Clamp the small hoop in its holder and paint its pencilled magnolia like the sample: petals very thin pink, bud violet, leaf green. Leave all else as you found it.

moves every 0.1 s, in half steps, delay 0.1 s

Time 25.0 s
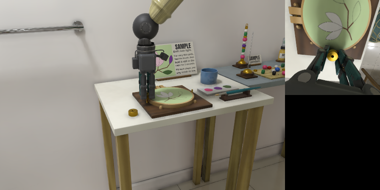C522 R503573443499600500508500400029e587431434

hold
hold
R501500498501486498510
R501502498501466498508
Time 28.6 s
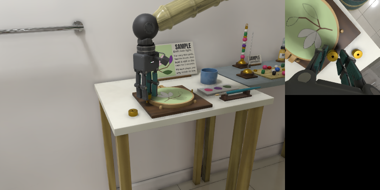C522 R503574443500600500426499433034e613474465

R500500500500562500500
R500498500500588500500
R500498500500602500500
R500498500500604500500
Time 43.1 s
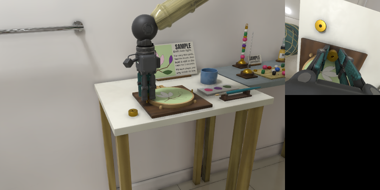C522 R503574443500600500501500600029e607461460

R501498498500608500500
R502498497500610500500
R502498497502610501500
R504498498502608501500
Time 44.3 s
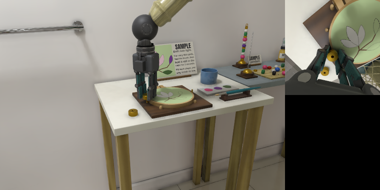C522 R503574444500600499565500424029e594439444

R502498497500606500500
R502498497501590498500e459458445
R501498498501548498500
hold
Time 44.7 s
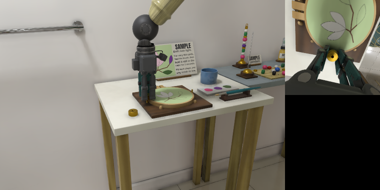C522 R503574443500600499512499401029e587432435

R501498498501502498500
hold
hold
R501498498501486498510
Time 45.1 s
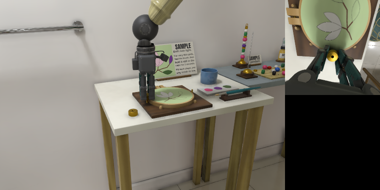C522 R503574443500600499509499400029e587432435

R501500498501466498508
R501500498500434500500
R500500500500408500500
R500500500500394500500
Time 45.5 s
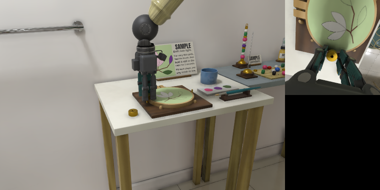C522 R503574443500600500552500414037e592436441

R498500499500392500500
R498500499500392500500
R500500500500392500500
R500500500500392500500
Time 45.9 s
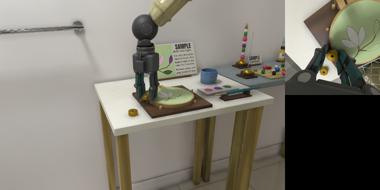C522 R503574443500600500595500468037e599445449

R500500500500392500500
R499500497500390500500
R501500498500390500500
R500500500500392500500
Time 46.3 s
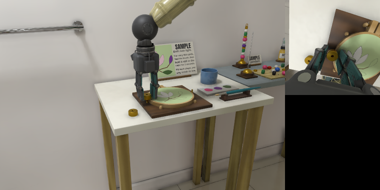C522 R503574443500600500583500556037e604453455

R500500500500392500500
R498500499500392500500
R498500499500392500500
R500500500500394500500
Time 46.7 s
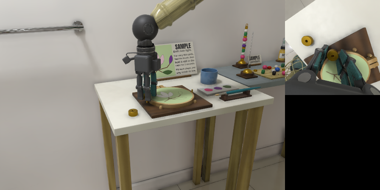C522 R503574443500600500527500596037e607460459

R500500500500394500500
R500500500500396500500
R499500497500396500500
R501500498501396498500
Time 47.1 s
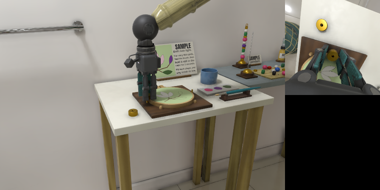C522 R503574443500600500451500587037e610465462

R500500500501396498500
R500500500500396500500
R500498500500396500500
R501500498500398500500
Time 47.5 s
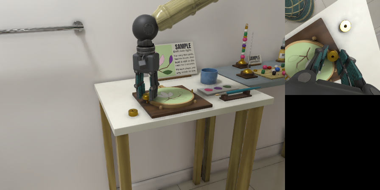C522 R503574443500600500404500529037e612470464

R498500499500396500500
R498500499501394498500
R500498500501396498500
R500500500500416500500
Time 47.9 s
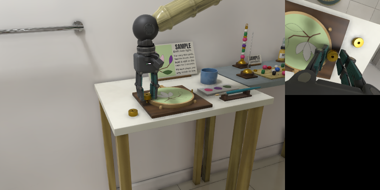C522 R503574443500600500412500453037e612473465

R500500500500456500500
hold
hold
hold
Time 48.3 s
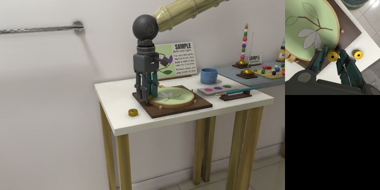C522 R503574443500600500429500430037e613474465

R501500498500514500463
R501500498500532500500
R498498499500562500500
R500498500500588500500
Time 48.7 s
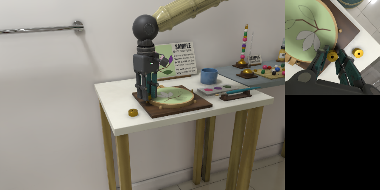C522 R503575443500600500414500449029e612473465

R500498500500602500500
R500498500500606500500
R500498500500606500500
R502498501500604500500
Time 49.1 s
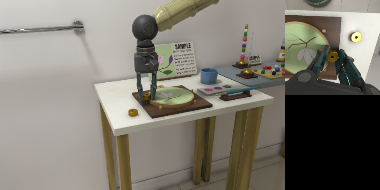C522 R503575443500600500401500514029e611469463

R502498501500604500500
R502498501500606500500
R503498499502604501500
R503498499502604501500
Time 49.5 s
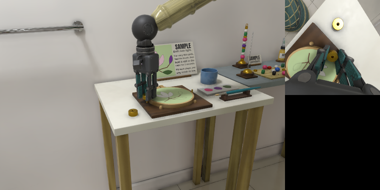C522 R502575443500600500439500579029e609464461

R503498499500604500500
R503498499500604500500
R504498498501604498500
R504498498501604498500
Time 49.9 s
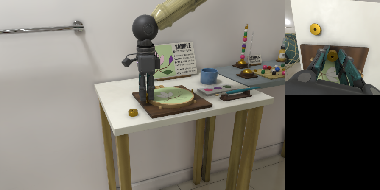C522 R502575443499600500511500599029e607459459

R504498498498606499500
R504498498498608499500
R504498498500610500500
R502498497500610500500
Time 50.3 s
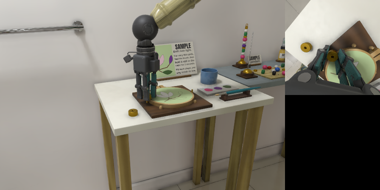C522 R503575444500600500578500562029e603452455

R502498497498612499500
R502498497498610499500
R502498497500600500500
R502498497500576500500
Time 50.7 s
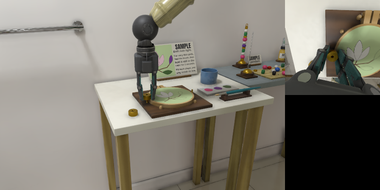C522 R503575444500600500599500485029e599445449

R502498497500556500500
R502498497500550500500
R502498497500548500500
R502498497500548500500
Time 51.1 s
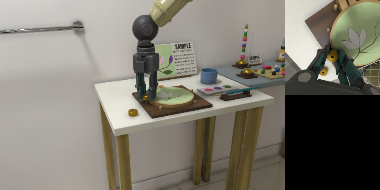C522 R503575444500600500581500442029e595441445

R502498497500548500500
R502498497500550500500
R501498498500550500500
R501498498500550500500
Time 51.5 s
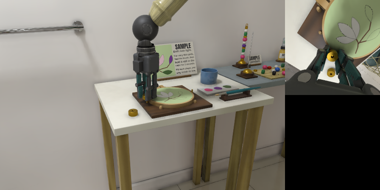C522 R503575443500600500560500420029e592437442

R501498498500544500500
R501498498500526500500
hold
hold
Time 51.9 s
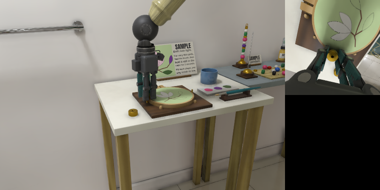C522 R503575443500600500541500409029e591435439

R501498498500506500523
hold
R501498498
hold
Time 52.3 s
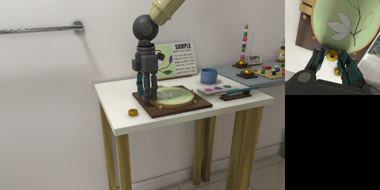C522 R503574443500600500539500408052e591435439

R498492499
R499474497500496500500
R495462492500486500500
R490468485500466500500
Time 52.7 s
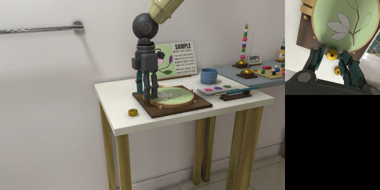C522 R503570443500600500543500410052e593433439

R483484478501448498500
R481498474499442497500
R479500473500440500500
R482502472500438500500
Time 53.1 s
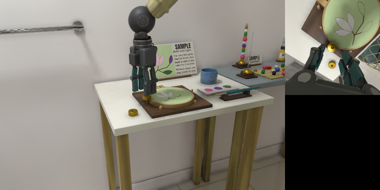C522 R499568438500600500576500435052e593436441

R482504472500438500500
R480506471500438500500
R480506471500438500500
R482504472500440500500
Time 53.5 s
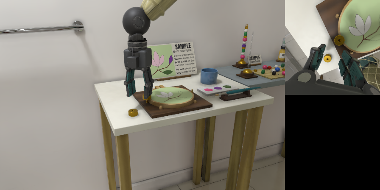C522 R495569432500600500595500470052e591441444

R482504472500440500500
R482504472497442501500
R484504476498450499500
R489504484500464500500
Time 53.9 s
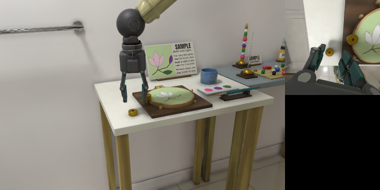C522 R491570427500600500599500513052e589447446

R493500489502476501500
hold
hold
hold
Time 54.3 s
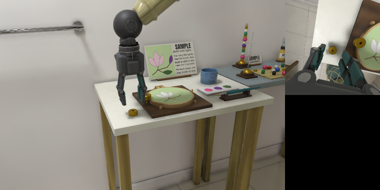C522 R490570425500600501596500528052e588447446

R500516500
R500532500
R500540500
R500538500
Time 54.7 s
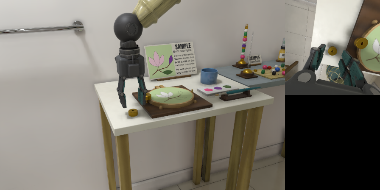C522 R490575425500600500596500527052e586450446

R503532499
R501526498
R500516500
hold
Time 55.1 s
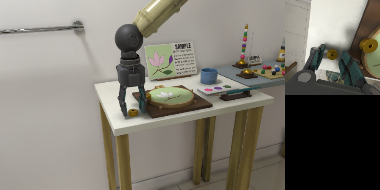C522 R490581425500600500596500527052e584453446

hold
hold
R498500499500498500469
hold
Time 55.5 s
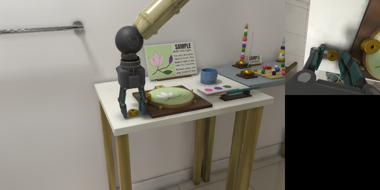C522 R490581425500600501596500528052e585453446

hold
hold
hold
hold
R500474500
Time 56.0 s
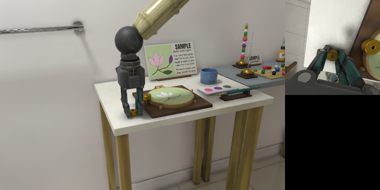C522 R490581425500600500596500528029e584453446

R503448502500498500500
R515432509500480500500
R533436520498458499500
R543458529498444499500
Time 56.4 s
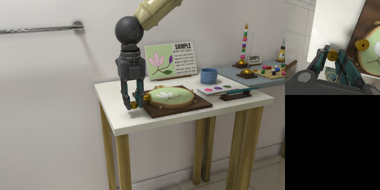C522 R493569427500600500591500543029e593448448

R549484532498436499500
R549500532500434500500
R547500531500434500500
R549500532501432498500
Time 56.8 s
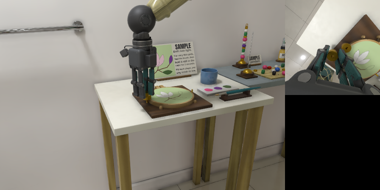C522 R502567433500600500565500576029e607451456

R549500532501434498500
R549500532500434500500
R549498532500432500500
R550498533501432498500
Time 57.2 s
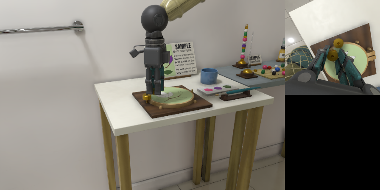C522 R514567441500600500515500599029e620456461

R549498532501434498500
R549498532500434500500
R549498532500434500500
R549500532501434498500
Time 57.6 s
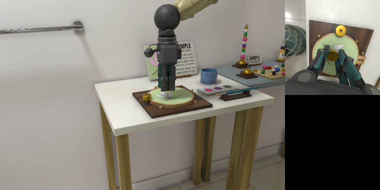C522 R525567448499600500466500594029e633459465

R547500531501432498500
R547500531501432498500
R549498532500432500500
R550498533500434500500
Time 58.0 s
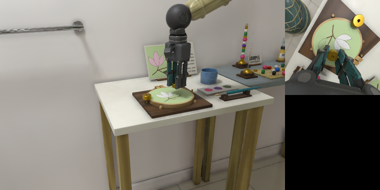C522 R534567454500600500429499570029e646463467

R550498533501434498500
R547500531501436498500
R543504526499440497500e552522503
R534510521501452498500e537524504
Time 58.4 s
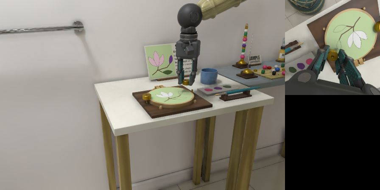C522 R546568461500600500403500524029e658467467

R524512514500466500500
R510508506500484500500
hold
hold
